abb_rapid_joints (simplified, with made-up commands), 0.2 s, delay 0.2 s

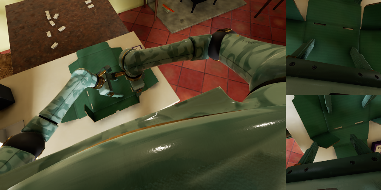R joints 59 29 -87 110 83 -104 21, 367 -85 93, 10 1 -100, 99 5 10, 88. L joints 36 15 -55 74 84 -72 -37, 432 -7 18, -2 -59 -81, -100 3 0, 99. Torso joints 396. Base. Camera 96 -22 628, 36 -14 -92, -38 -93 0
T_ROB_R: MoveAbsJ [58.5,29.0,-86.8,110.3,82.9,-103.9,20.9], v10, fine, tool0;
T_ROB_R: g_MoveTo 88.4;
T_ROB_L: MoveAbsJ [35.8,15.1,-54.9,74.2,83.5,-72.1,-37.2], v10, fine, tool0;
T_ROB_L: g_MoveTo 99.4;
Set_torso [396.1];
Set_base [0.0,0.0,0.0];

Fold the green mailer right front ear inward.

T_ROB_R: MoveAbsJ [59.6,27.2,-85.0,104.4,81.5,-101.8,15.7], v150, fine, tool0;
T_ROB_R: g_MoveTo 87.6;
T_ROB_L: MoveAbsJ [35.2,14.2,-55.5,72.1,81.5,-70.8,-38.8], v60, fine, tool0;
T_ROB_L: g_MoveTo 99.7;
Set_torso [394.8];
Set_base [0.0,-0.1,0.0];
